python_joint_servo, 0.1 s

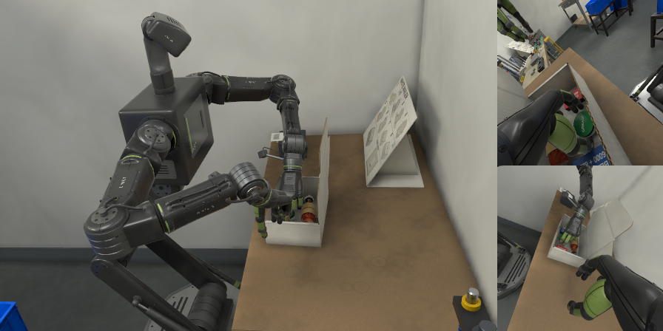R joints 54 83 -50 121 110 -65 -38, 358 -271 191, -1 0 -100, 33 94 0, 50, tips 15 15 124, 23 79 126, 7 79 125, -10 40 66, -22 39 59. L joints 75 37 -104 112 83 -38 -20, 350 21 25, -1 0 -100, 2 100 0, 59, tips 15 -10 124, 24 -83 126, 6 -84 125, -10 -40 66, -21 -39 59. Torso joints 384. Base. Camera 570 -1181 884, -23 85 -48, 97 21 -11
right.servo_j([0.941, 1.446, -0.878, 2.116, 1.925, -1.140, -0.655])
right.gripper.move(0.050)
right.move_thumb(0.015, 0.015, 0.124)
right.move_index(0.023, 0.079, 0.126)
right.move_middle(0.007, 0.079, 0.125)
right.move_ring(-0.010, 0.040, 0.066)
right.move_little(-0.022, 0.039, 0.059)
left.servo_j([1.315, 0.651, -1.819, 1.948, 1.445, -0.659, -0.352])
left.gripper.move(0.059)
left.move_thumb(0.015, -0.010, 0.124)
left.move_index(0.024, -0.083, 0.126)
left.move_middle(0.006, -0.084, 0.125)
left.move_ring(-0.010, -0.040, 0.066)
left.move_little(-0.021, -0.039, 0.059)
torso.move(0.384)
base.move(0.000, 0.000, 0.000)

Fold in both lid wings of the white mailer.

right.move_thumb(0.015, 0.014, 0.124)
right.move_index(0.023, 0.078, 0.126)
right.move_middle(0.007, 0.079, 0.126)
right.move_little(-0.021, 0.039, 0.059)
left.servo_j([1.370, 0.675, -1.783, 1.998, 1.491, -0.711, -0.331])
left.move_index(0.024, -0.084, 0.125)
left.move_little(-0.021, -0.039, 0.060)
